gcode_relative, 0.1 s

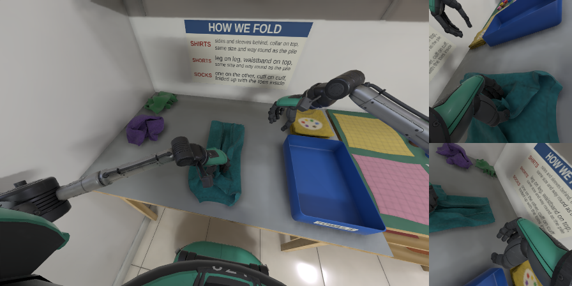R 563 -157 157, 1 0 -100, 76 65 1, 36, tips 15 22 125, 22 72 126, 4 72 126, -13 73 121, -28 75 109. L 404 48 23, 0 0 -100, -65 76 0, 36, tips 15 -21 124, 21 -72 125, 4 -72 125, -12 -73 121, -27 -75 109. Base. Head 9 43. Camera 131 12 522, 64 11 -76, 15 -99 -2

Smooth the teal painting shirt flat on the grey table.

T1 G91 G1 X0.0 Y0.0 Z0.0 A0.0 B0.0 C0.0 S35.3
T2 G91 G1 X-0.2 Y2.0 Z4.6 A0.0 B0.0 C0.0 S36.5
